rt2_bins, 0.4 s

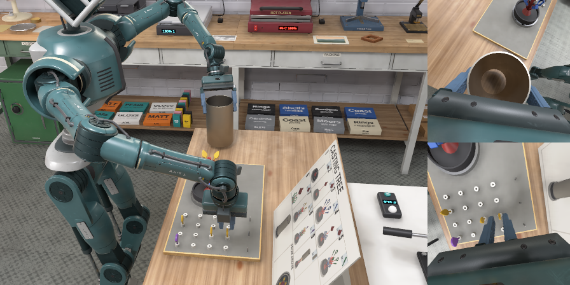R 533 -373 71, 0 28 -96, 100 -1 0, 18. L 455 147 148, 14 -54 -83, -96 -26 0, 99. Base. Camera 631 -1253 866, -12 85 -52, 99 13 -2

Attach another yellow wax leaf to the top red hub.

0 128 127 128 128 128 128 214 128 128 128 128 128 128 56 128 128 128
